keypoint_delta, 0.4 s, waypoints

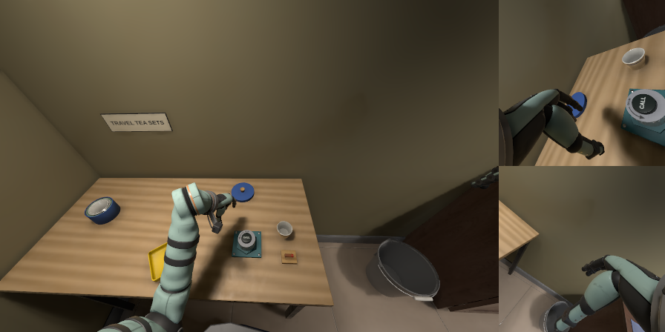R 435 264 169, 0 100 0, 20 0 98, 81, tips 13 -10 103, 18 89 104, 3 90 105. L -94 501 310, -2 100 1, -54 0 -84, 42, tips 13 -1 104, 13 -77 105, 5 -36 62. Base. Camera 603, -2 68 74, 100 4 0

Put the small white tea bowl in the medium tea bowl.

R500500500 L648502481492500515515500482t500500500i500500500m500500500 B500500500
